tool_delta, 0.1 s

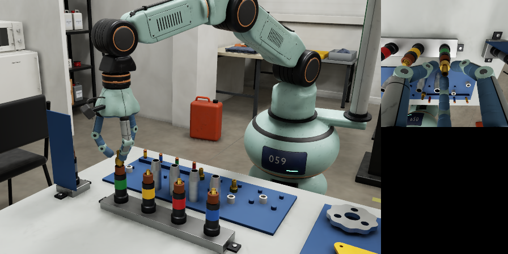R -153 325 785, 0 100 0, -51 0 86, 24, tips 0 -20 146, 17 10 146, -18 9 146. Base. Camera 469, 1 32 95, 100 -2 0

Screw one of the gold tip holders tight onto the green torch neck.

R500500501500500442501t500499500i500500500m499500500 B500500500
